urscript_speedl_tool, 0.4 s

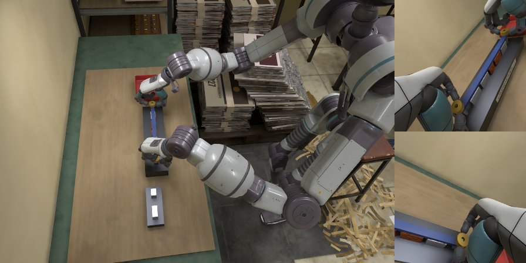R -136 1041 925, 0 100 -2, -99 0 11, 18, tips 24 30 134, 26 83 135, 9 54 91. L -95 1041 636, 0 100 -2, 92 -1 -40, 15, tips 23 -34 133, 26 -85 134, 9 -54 89. Camera 1126, 5 80 60, 100 -6 0

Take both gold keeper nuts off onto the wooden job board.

speedl(in_tool([-0.002, -0.006, -0.001, 0.00, 0.00, 0.95]), a=5) # right
rq_move(255) # right
set_thumb([0.000, 0.013, -0.007]) # right
set_index([0.002, -0.014, -0.007]) # right
set_middle([0.000, 0.000, -0.007]) # right
speedl(in_tool([-0.001, -0.004, -0.001, 0.00, 0.00, 0.96]), a=5) # left
rq_move(229) # left
set_thumb([0.001, -0.003, 0.000]) # left
set_index([0.000, 0.000, 0.000]) # left
set_middle([0.000, 0.000, 0.000]) # left
